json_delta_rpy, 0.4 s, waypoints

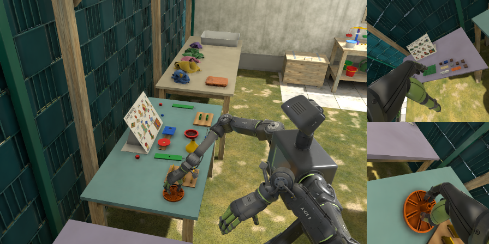R 548 -290 34, 5 -2 -100, 98 19 4, 36, tips 15 21 124, 25 71 125, 6 72 126, -10 41 62, -22 40 55. L 393 340 471, 0 0 -100, -100 0 0, 96, tips 15 12 123, 21 -106 124, 4 -106 125, -13 -107 122, -28 -104 102. Base. Camera 679 1007 1282, -12 -85 -52, -99 12 2

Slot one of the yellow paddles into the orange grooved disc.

{"right": {"position": {"x": 0.3, "y": -0.2, "z": 16.1}, "thumb": {"thumb_x": -0.1, "thumb_y": 0.5, "thumb_z": 0.0}, "index": {"index_x": -1.4, "index_y": -0.3, "index_z": -0.2}, "middle": {"middle_x": 0.1, "middle_y": 0.5, "middle_z": 0.2}, "ring": {"ring_x": 0.0, "ring_y": 0.2, "ring_z": 3.5}, "little": {"little_x": 1.1, "little_y": -0.5, "little_z": 2.7}}, "left": {"position": {"x": 0.2, "y": 0.2, "z": -0.1}, "rotation": {"roll": 0.0, "pitch": -0.1, "yaw": 0.0}}, "base": {"forward": -0.1, "left": -0.2, "turn_left": 0.0}}
